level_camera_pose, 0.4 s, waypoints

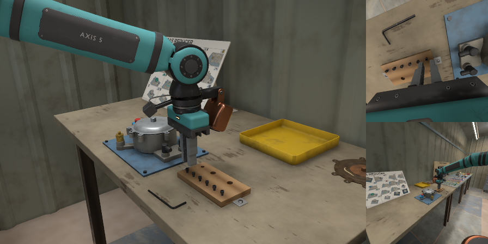R -1 333 673, 0 100 0, -50 0 87, 16. Base. Camera 383, -2 34 94, 100 5 0
R500583418500600500450500587016 B500500500

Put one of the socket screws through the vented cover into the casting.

R500587419
